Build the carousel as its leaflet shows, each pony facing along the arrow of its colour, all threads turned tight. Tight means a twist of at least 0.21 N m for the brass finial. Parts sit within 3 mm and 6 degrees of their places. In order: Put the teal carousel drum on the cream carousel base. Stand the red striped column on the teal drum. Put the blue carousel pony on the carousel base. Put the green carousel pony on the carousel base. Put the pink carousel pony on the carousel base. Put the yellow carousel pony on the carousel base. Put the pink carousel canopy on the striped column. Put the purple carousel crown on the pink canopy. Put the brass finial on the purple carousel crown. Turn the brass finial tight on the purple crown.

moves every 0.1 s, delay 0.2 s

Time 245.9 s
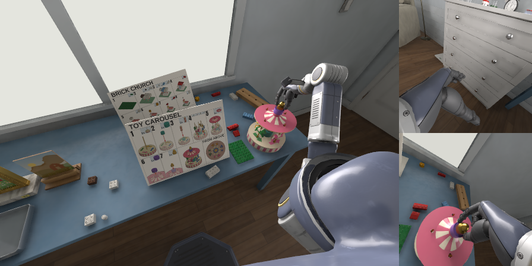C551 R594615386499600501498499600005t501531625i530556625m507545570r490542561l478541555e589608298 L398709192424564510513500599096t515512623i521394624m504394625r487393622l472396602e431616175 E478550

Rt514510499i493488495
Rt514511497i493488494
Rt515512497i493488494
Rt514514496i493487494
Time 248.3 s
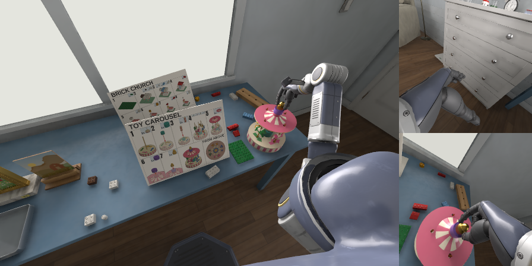C551 R594614386499600501498499600010t504527625i525559626m507545570r490542561l478541555e589608298 L398709192424564510513500599096t515512623i521394624m504394625r487393622l472396602e431616175 E478550

Ri495486494
Rt511517496
Rt504500500i496501500
Rt502498499i499504500
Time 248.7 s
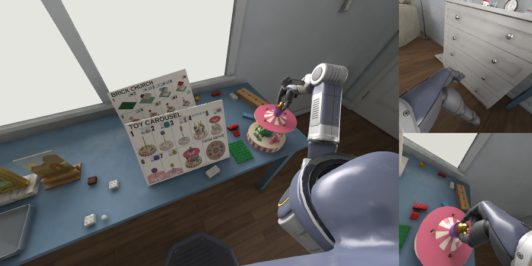C551 R594615386499600501498499600014t512524625i517561626m507545570r490542561l478541555e589608298 L398709192424564510513500599096t515512623i521394624m504394625r487393622l472396602e431616175 E478550

Rt501497499i500504500
Rt497498499i503503499
Rt491500500i510500500
Rt485505500i514496500
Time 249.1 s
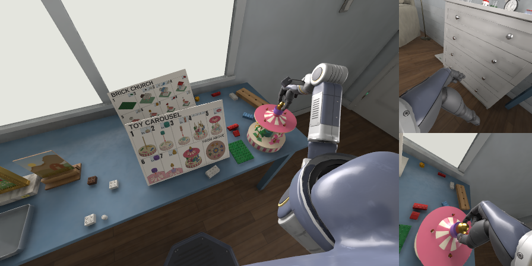C551 R594614386499600501498499600018t515521624i515565626m507545570r490542561l478541555e589608298 L398709192424564510513500599096t515512623i521394624m504394625r487393622l472396602e431616175 E478550

Rt485508500i513493500
Rt493509500i506492499
Rt503511500i498489498
Rt511514499i493485496
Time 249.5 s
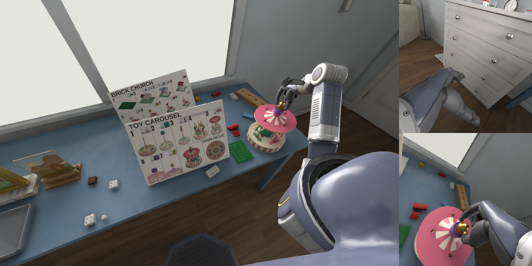C551 R594614386499600501498499600014t501524624i529562626m507545570r490542561l478541555e589608298 L398709192424564510513500599096t515512623i521394624m504394625r487393622l472396602e431616175 E478550

Rt512514498i492485495
Rt513510499i492488496
Rt513509499
Rt514510499i492488495
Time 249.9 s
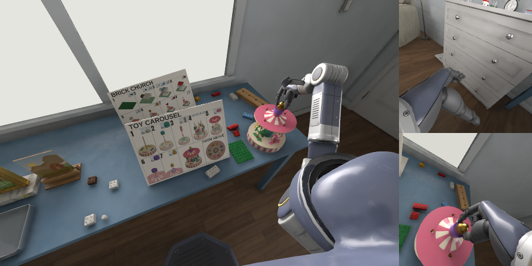C551 R594614386499600501498499600005t501531624i530556625m507545570r490542561l478541555e589608298 L398709192424564510513500599096t515512623i521394624m504394625r487393622l472396602e431616175 E478550

Rt514511497i493488494
Rt514513497i493488494
Rt515514496i494487494
Rt514516496i495486495
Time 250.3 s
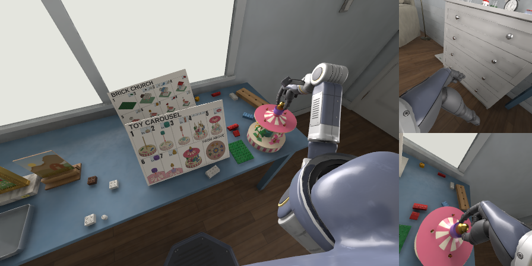C551 R594614387499600501498499600010t504527625i525559626m507545570r490542561l478541555e589608298 L398709192424564510513500599096t515512623i521394624m504394625r487393622l472396602e431616175 E478550

hold
hold
Rt503499499i498502499
Rt502496499i499504499
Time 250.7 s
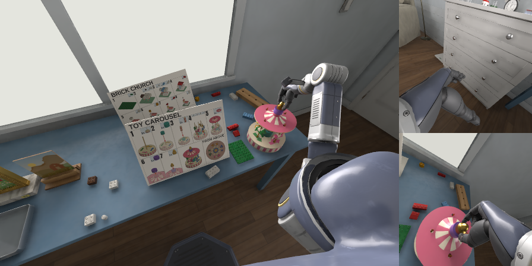C551 R594614386499600501498499600014t513524625i517562626m507545570r490542561l478541555e589608298 L398709192424564510513500599096t515512623i521394624m504394625r487393622l472396602e431616175 E478550

Rt499496499i501504499
Rt494499500i507501500
Rt487503500i512497500
Rt485507500i514493500
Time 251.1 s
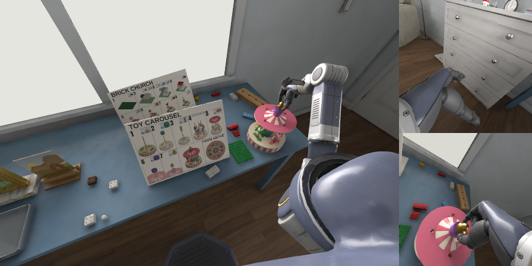C551 R594614386499600501498499600020t514520624i516566625m507545570r490542561l478541555e589608298 L398709192424564510513500599096t515512623i521394624m504394625r487393622l472396602e431616175 E478550

Rt489509500i509492500
Rt499510500i502491499
Rt508513499i494487497
Rt512515498i491485495
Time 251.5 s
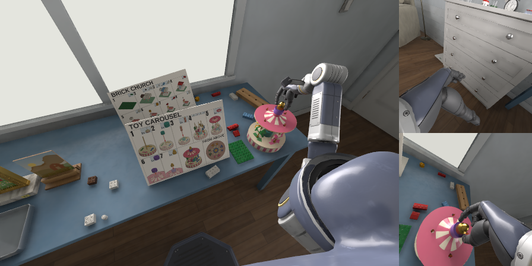C551 R594614386499600501498499600010t498527624i531559625m507545570r490542561l478541555e589608298 L398709192424564510513500599096t515512623i521394624m504394625r487393622l472396602e431616175 E478550

Rt514510500i493488496
Rt514510499i493488495
Ri493488495
Rt514511497i492488494
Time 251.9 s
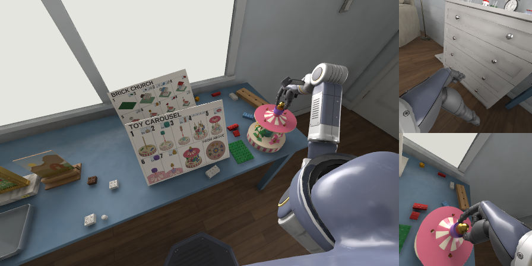C551 R594614386499600501498499600006t501529625i529557626m507545570r490542561l478541555e589608298 L398709192424564510513500599096t515512623i521394624m504394625r487393622l472396602e431616175 E478550

Rt514512497i492487494
Rt514514496i493486494
Rt513515496i495486494
Ri496485494
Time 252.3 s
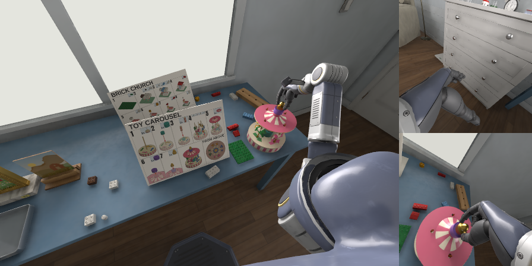C551 R594614386499600501498499600012t508525625i523560626m507545570r490542561l478541555e589608298 L398709192424564510513500599096t515512623i521394624m504394625r487393622l472396602e431616175 E478550

Rt509517496
Rt502500500i497501500
Rt500497499i499504500
Rt499496499i500504500
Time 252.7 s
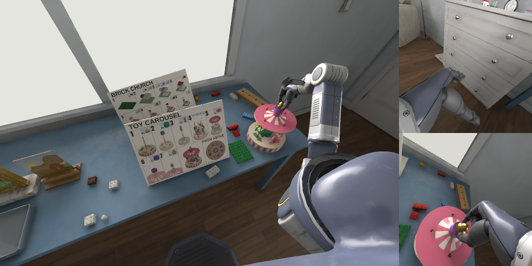C551 R594615386499600501498499600014t515524625i516562626m507545570r490542561l478541555e589608298 L398709192424564510513500599096t515512623i521394624m504394625r487393622l472396602e431616175 E478550

Rt495498500i505502500
Rt489501500i511499500
Rt485506500i515495500
Rt487508500i512493500
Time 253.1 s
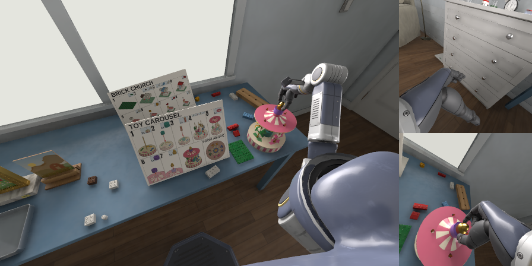C551 R594614386499600501498499600020t513520625i518566626m507545570r490542561l478541555e589608298 L398709192424564510513500599096t515512623i521394624m504394625r487393622l472396602e431616175 E478550

Rt495509500i505492499
Rt504512499i496488497
Rt511515498i492485495
Rt514510499i493488496
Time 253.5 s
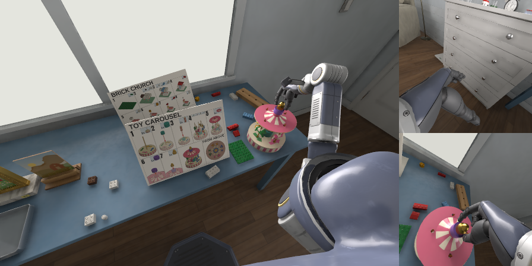C551 R594614386499600501498499600007t499529625i531558625m507545570r490542561l478541555e589608298 L398709192424564510513500599096t515512623i521394624m504394625r487393622l472396602e431616175 E478550

Ri493489496
Rt513509499i492489496
Rt513510498i492489495
Rt513511497
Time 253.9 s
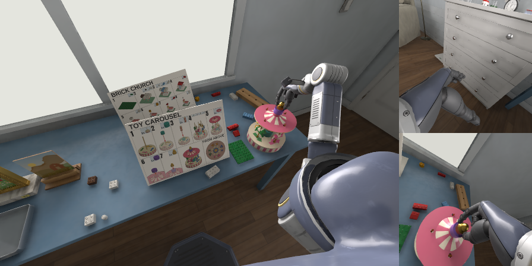C551 R594614386499600501498499600006t503530625i529556626m507545570r490542561l478541555e589608298 L398709192424564510513500599096t515512623i521394624m504394625r487393622l472396602e431616175 E478550

Rt513513496i493488494
Rt513514496
Rt512515496i494487495
Rt510517496
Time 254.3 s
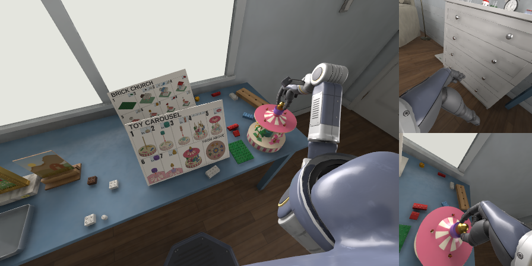C551 R594614386499600501498499600012t508526625i522560626m507545570r490542561l478541555e589608298 L398709192424564510513500599096t515512623i521394624m504394625r487393622l472396602e431616175 E478550

Rt504500500i497501500
Rt502498500i499503500
Rt501496500i500505500
Rt498497499i502503499
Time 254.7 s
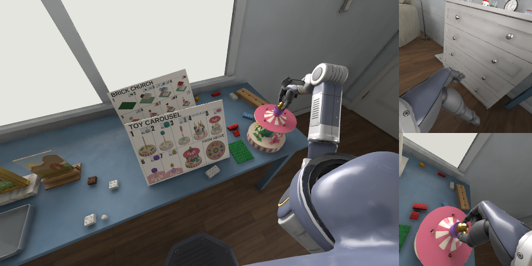C551 R594614386499600501498499600014t514524625i516562626m507545570r490542561l478541555e589608298 L398709192424564510513500599096t515512623i521394624m504394625r487393622l472396602e431616175 E478550

Rt492499500i508501500
Rt486504500i513496500
Rt485507500i514493500
Rt491509500i508492500
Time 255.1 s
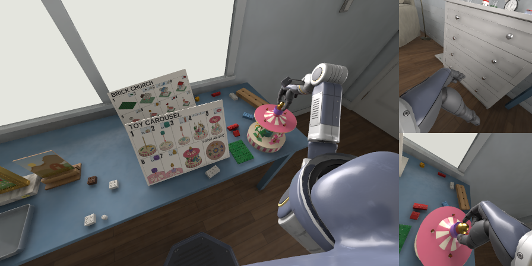C551 R594614386499600501498499600020t512520625i518566625m507545570r490542561l478541555e589608298 L398709192424564510513500599096t515512623i521394624m504394625r487393622l472396602e431616175 E478550

Rt501511499i500490498
Rt509514499i493486496
Rt512514498i491485495
Rt513509499i493489496
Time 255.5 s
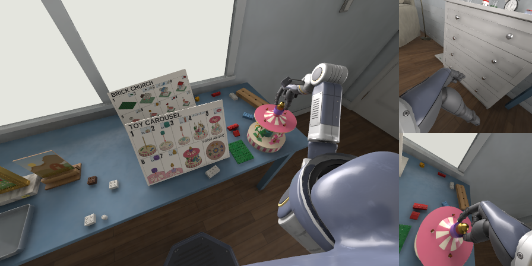C551 R594614386499600501498499600005t500530625i530556625m507545570r490542561l478541555e589608298 L398709192424564510513500599096t515512623i521394624m504394625r487393622l472396602e431616175 E478550

Rt513509499i493489496
Rt514509499i493489495
Rt514511498
Rt514512497i493488494
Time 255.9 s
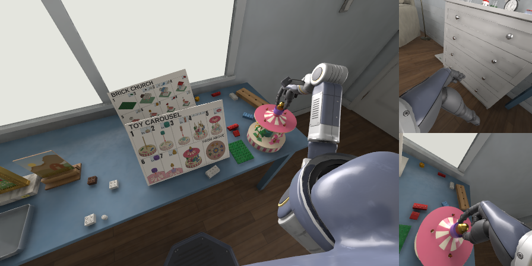C551 R594614387499600501498499600006t503529625i528557626m507545570r490542561l478541555e589608298 L398709192424564510513500599096t515512623i521394624m504394625r487393622l472396602e431616175 E478550

Rt514513496i493488494
Rt514514496
Rt512516495i496486494
Ri498485495
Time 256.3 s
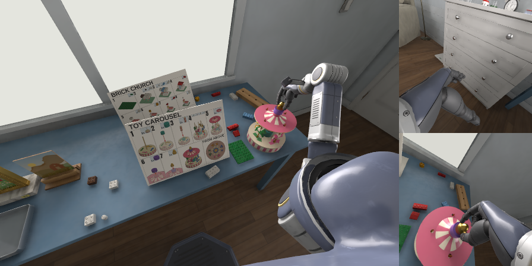C551 R594614386499600501498499600013t509525625i521561626m507545570r490542561l478541555e589608298 L398709192424564510513500599096t515512623i521394624m504394625r487393622l472396602e431616175 E478550

Rt503499500i497502500
Rt502496500i499505500
R499499499t500496500i501505500
Rt495498500i506502500
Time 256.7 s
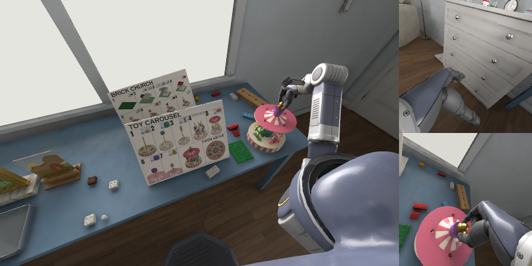C551 R594615386499600501498499600016t515523625i515563626m507545570r490542561l478541555e589608298 L398709192424564510513500599096t515512623i521394624m504394625r487393622l472396602e431616175 E478550

Rt488502500i512498500
Rt484507500i514494500
Rt488509500i511492500
Rt497510500i503491499
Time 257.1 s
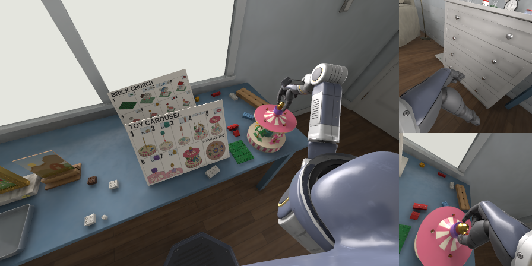C551 R594615387499600501498499600019t507521625i524565626m507545570r490542561l478541555e589608298 L398709192424564510513500599096t515512623i521394624m504394625r487393622l472396602e431616175 E478550

Rt506513499i495487497
Rt511515498i491485495
Rt513510499i492488496
Rt513509499
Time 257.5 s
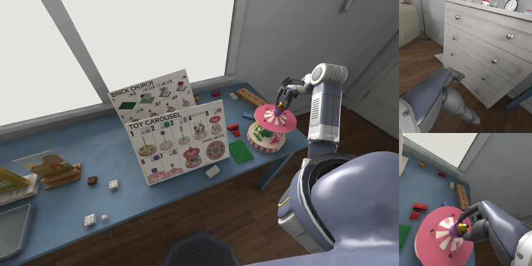C551 R594615387499600501498499600005t500530625i530556625m507545570r490542561l478541555e589608298 L398709192424564510513500599096t515512623i521394624m504394625r487393622l472396602e431616175 E478550

Rt513510498i493489495
Rt513511498
Rt514512497i493488494
Rt514514496i493488494
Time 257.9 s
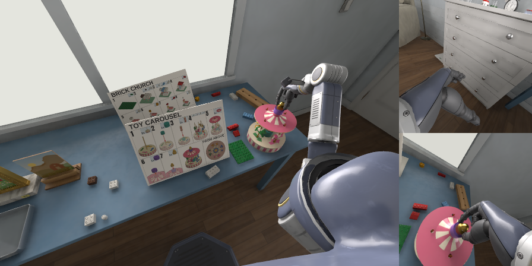C551 R594615387499600501498499600008t503528625i527557626m507545570r490542561l478541555e589608298 L398709192424564510513500599096t515512623i521394624m504394625r487393622l472396602e431616175 E478550

Rt514515496
Rt513516496i496486495
Ri498485495
Rt504500500i496501500
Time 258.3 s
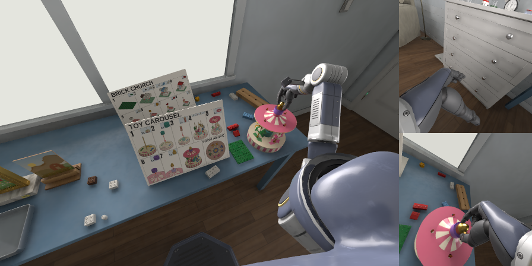C551 R594615387499600501498499600013t509524625i520561626m507545570r490542561l478541555e589608298 L398709192424564510513500599096t515512623i521394624m504394625r487393622l472396602e431616175 E478550

Rt502498499i497504499
Rt501496499i499505499
Rt497498500i503503500
Rt491500500i510500500
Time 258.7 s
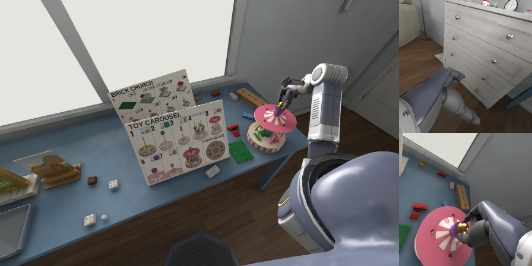C551 R594615387499600501498499600018t515522625i515564625m507545570r490542561l478541555e589608298 L398709192424564510513500599096t515512623i521394624m504394625r487393622l472396602e431616175 E478550

Rt485505500i514495500
Rt485508500i513493500
Rt493509500i507492500
Rt503512499i498489498
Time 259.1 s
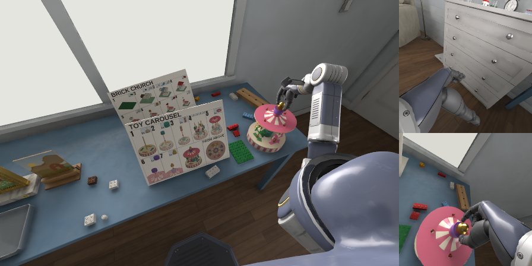C551 R594615387499600501498499600016t503523625i527564625m507545570r490542561l478541555e589608298 L398709192424564510513500599096t515512623i521394624m504394625r487393622l472396602e431616175 E478550

Rt511515499i492485496
Rt512514498i491485495
Rt513509499i493488496
Rt513510499
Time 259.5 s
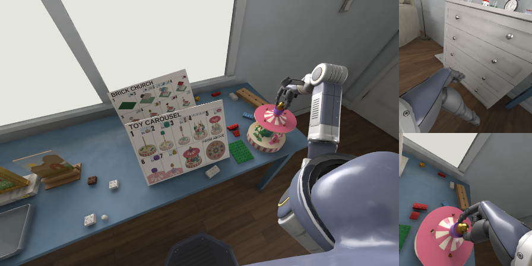C551 R594615387499600501498499600005t501530625i529556625m507545570r490542561l478541555e589608298 L398709192424564510513500599096t515512623i521394624m504394625r487393622l472396602e431616175 E478550

Rt514510498i493489494
Rt514511497i492489494
Rt515512497i492488494
Rt515514496i494487494
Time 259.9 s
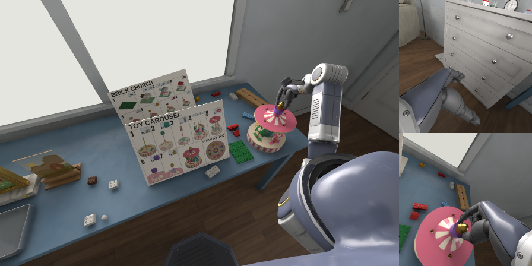C551 R594615387499600501498499600008t503528625i527558626m507545570r490542561l478541555e589608298 L398709192424564510513500599096t515512623i521394624m504394625r487393622l472396602e431616175 E478550

Ri495486495
Rt512517496
hold
Rt503499500i499502500
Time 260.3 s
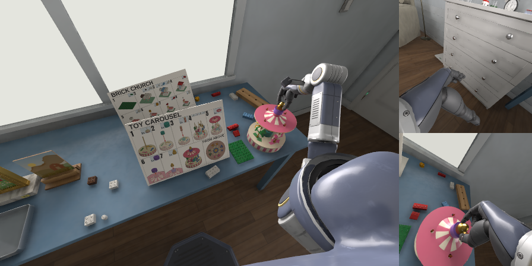C551 R594615387499600501498499600014t512524625i518561626m507545570r490542561l478541555e589608298 L398709192424564510513500599096t515512623i521394624m504394625r487393622l472396602e431616175 E478550

Rt501496500i500505500
Rt498497499i501504499
Rt493499499i507502499
Rt487503500i512497500
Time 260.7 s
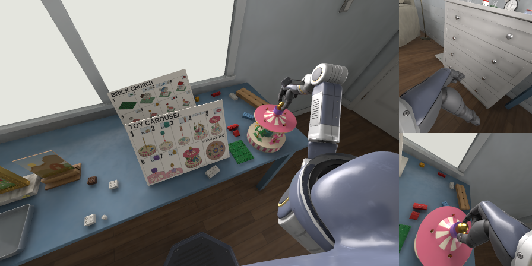C551 R594615387499600501498499600019t515521625i516565626m507545570r490542561l478541555e589608298 L398709192424564510513500599096t515512623i521394624m504394625r487393622l472396602e431616175 E478550

Rt485507500i515494500
Rt489508500i509492500
Rt498510500i501490499
Rt508513499i494487497
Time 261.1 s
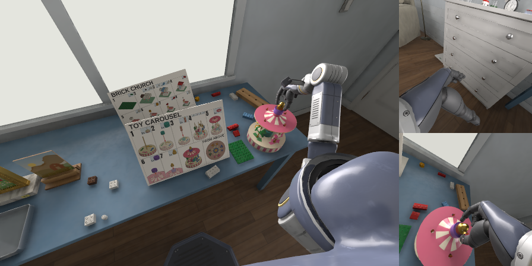C551 R594615387499600501498499600014t501524625i530562625m507545570r490542561l478541555e589608298 L398709192424564510513500599096t515512623i521394624m504394625r487393622l472396602e431616175 E478550

Rt512515498i491485495
Rt514510499i493488496
Ri493488495
Rt514510499i493489495
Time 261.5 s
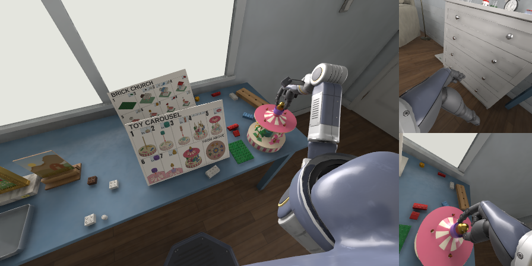C551 R594615387499600501498499600005t501530625i529556625m507545570r490542561l478541555e589608298 L398709192424564510513500599096t515512623i521394624m504394625r487393622l472396602e431616175 E478550

Rt514511498i492488495
R499500498t514512497i492488494
Rt515513496i493487494
Rt514515496i494487494
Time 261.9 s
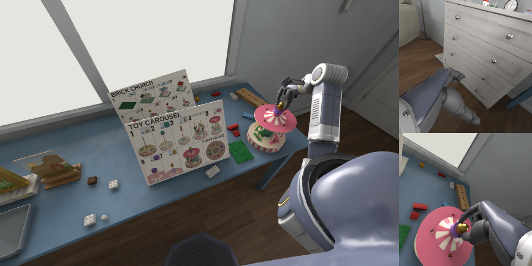C551 R594615387499600501498499600009t504527625i526558626m507545570r490542561l478541555e589608298 L398709192424564510513500599096t515512623i521394624m504394625r487393622l472396602e431616175 E478550

Rt513516496
Rt511517496i498485495
Rt505500500i497501500
Rt503497500i498504500
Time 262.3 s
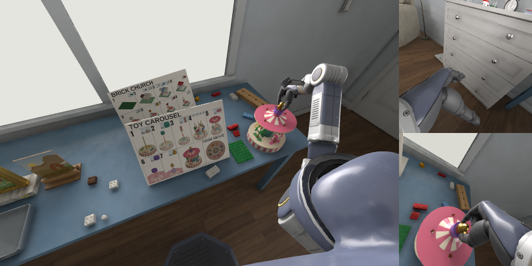C551 R594615386499600501498499600014t512524625i518562626m507545570r490542561l478541555e589608298 L398709192424564510513500599096t515512623i521394624m504394625r487393622l472396602e431616175 E478550

Rt500496499i499504499
Rt495497499i504502499
Rt489501500i510499500
Rt485505500i514495500
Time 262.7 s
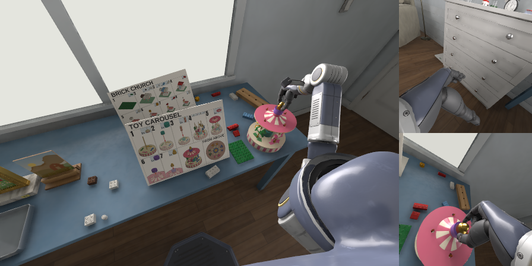C551 R594615386499600501498499600019t515521625i516566625m507545570r490542561l478541555e589608298 L398709192424564510513500599096t515512623i521394624m504394625r487393622l472396602e431616175 E478550

Rt486508500i512493500
Rt495509500i505491500
Rt505512500i497488498
Rt512515499i492485496
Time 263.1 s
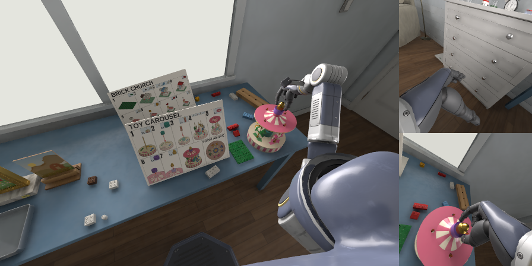C551 R594615386499600501498499600014t500524625i530562625m507545570r490542561l478541555e589608298 L398709192424564510513500599096t515512623i521394624m504394625r487393622l472396602e431616175 E478550

Rt514510499
Ri493488495
Rt513510499i493488495
Rt513510498i492488494
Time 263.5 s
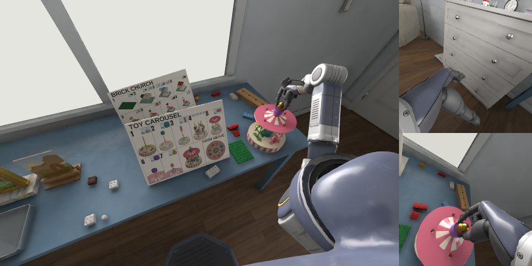C551 R594615386499600501498499600005t502530625i530556626m507545570r490542561l478541555e589608298 L398709192424564510513500599096t515512623i521394624m504394625r487393622l472396602e431616175 E478550

Rt514511497i492488494
Rt515512496i492488494
Rt514514496i493487494
Rt513515496i494486494
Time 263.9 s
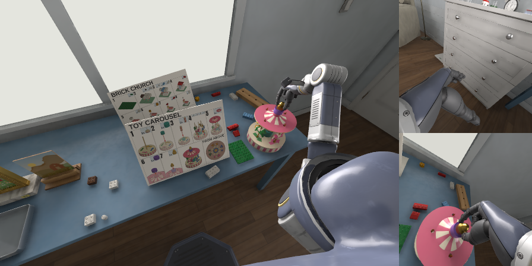C551 R594615386499600501498499600009t504527625i526558626m507545570r490542561l478541555e589608298 L398709192424564510513500599096t515512623i521394624m504394625r487393622l472396602e431616175 E478550

Rt511517496
Rt505500500i496500500
Rt503498500i498503500
Rt502496500i499504500
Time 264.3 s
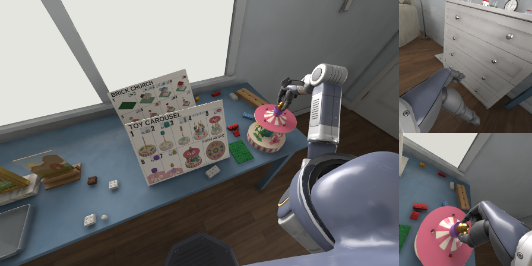C551 R594615386499600501498499600014t513524625i517562626m507545570r490542561l478541555e589608297 L398709192424564510513500599096t515512623i521394624m504394625r487393622l472396602e431616175 E478550

Rt498497499i502503499
Rt492500500i508501500
Rt486504500i513497500
Rt485508500i514493500
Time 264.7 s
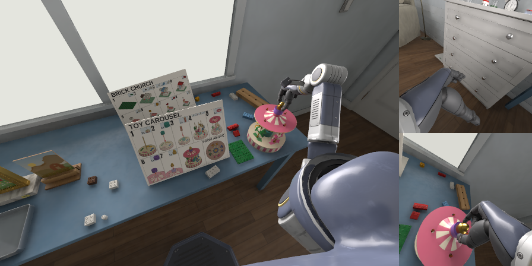C551 R594615386499600501498499600020t514520625i517566625m507545570r490542561l478541555e589608298 L398709192424564510513500599096t515512623i521394624m504394625r487393622l472396602e431616175 E478550

Rt491509500i508492500
Rt501511499i500489498
Rt509514499i493486496
Rt512514498i491485495
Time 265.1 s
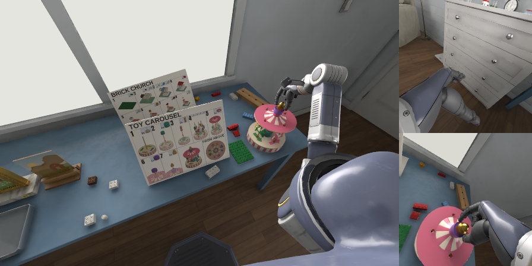C551 R594615386499600501498499600009t498528625i531559626m507545570r490542561l478541555e589608298 L398709192424564510513500599096t515512623i521394624m504394625r487393622l472396602e431616175 E478550

Rt513509500i492488496
Rt513509499
Ri494488495
Rt513511498i494488495
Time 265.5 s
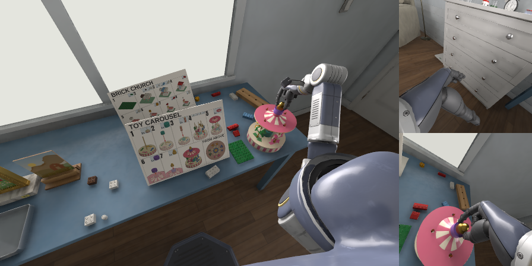C551 R594615386499600501498499600005t501531625i528557626m507545570r490542561l478541555e589608298 L398709192424564510513500599096t515512623i521394624m504394625r487393622l472396602e431616175 E478550

Rt513511498
Rt513512497i494488494
Rt513513497
Ri495487494
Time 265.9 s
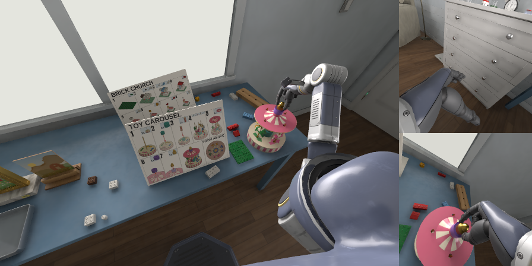C551 R594615386499600501498499600009t504527625i526559626m507545570r490542561l478541555e589608298 L398709192424564510513500599096t515512623i521394624m504394625r487393622l472396602e431616175 E478550

hold
Rt501499500i499502500
Rt499496500i501504500
Ri502504500
